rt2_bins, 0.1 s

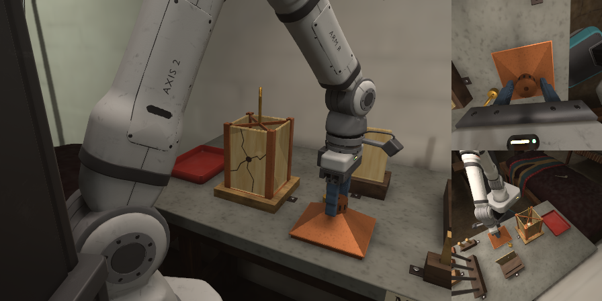R 349 -336 788, 0 0 -100, -87 50 0, 56. Camera -267 -188 1137, 92 12 -36, 13 -99 -1

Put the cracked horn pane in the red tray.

0 128 130 140 127 129 128 125
